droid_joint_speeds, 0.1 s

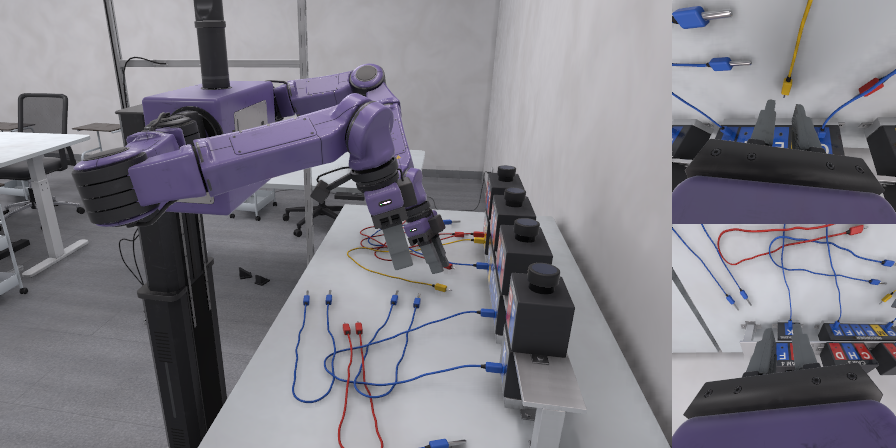R joints 98 81 93 110 -59 -101 47, 505 -375 1114, 28 7 -96, -24 97 0, 26. L joints 105 13 49 93 -95 -45 84, 567 12 915, 43 -17 -89, 35 94 -1, 26. Torso joints 825. Base. Camera 561 -1085 1446, -20 91 -37, 98 21 -1

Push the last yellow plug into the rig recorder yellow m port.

[0.01, 0.00, 0.00, 0.01, 0.00, -0.01, 0.02, 0.73, -0.26, -0.10, -0.11, -0.18, -0.33, 0.16, 0.15, 0.73, -0.001, 0.000, 0.000, 0.00]
